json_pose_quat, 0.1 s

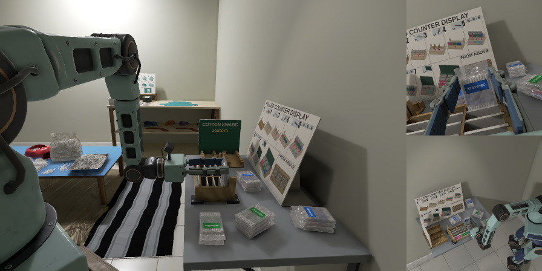R 580 50 112, 66 -75 3, -75 -66 -1, 56. Base. Camera 43 -283 400, 76 58 -28, 61 -79 3
{"arm": {"position": [0.580, 0.050, 0.112], "rotation": [0.293, 0.633, -0.287, 0.656], "gripper": 0.056}, "base": [0.000, 0.000, 0.000]}

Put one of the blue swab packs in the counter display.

{"arm": {"position": [0.580, 0.050, 0.088], "rotation": [0.290, 0.635, -0.290, 0.655], "gripper": 0.054}}
